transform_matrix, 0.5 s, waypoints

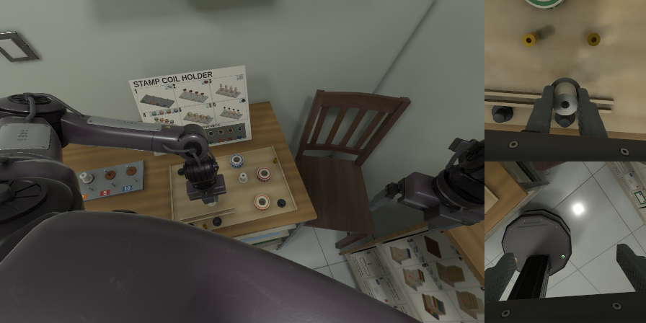R 372 -242 293, 0 0 -100, 0 -100 0, 110. L 318 223 67, 0 0 -100, 58 -82 0, 24. Base. Head 22 58. Camera 119 26 725, 49 20 -85, 38 -93 0
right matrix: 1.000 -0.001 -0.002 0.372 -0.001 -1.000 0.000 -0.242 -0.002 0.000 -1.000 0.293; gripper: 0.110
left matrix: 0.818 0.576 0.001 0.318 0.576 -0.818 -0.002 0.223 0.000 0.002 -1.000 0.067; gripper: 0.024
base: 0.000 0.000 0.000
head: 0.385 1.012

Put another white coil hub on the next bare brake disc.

right matrix: 1.000 -0.001 -0.001 0.371 -0.001 -1.000 0.000 -0.242 -0.001 0.000 -1.000 0.292
left matrix: 0.823 0.567 0.003 0.307 0.567 -0.823 0.003 0.304 0.004 0.000 -1.000 0.107; gripper: 0.000
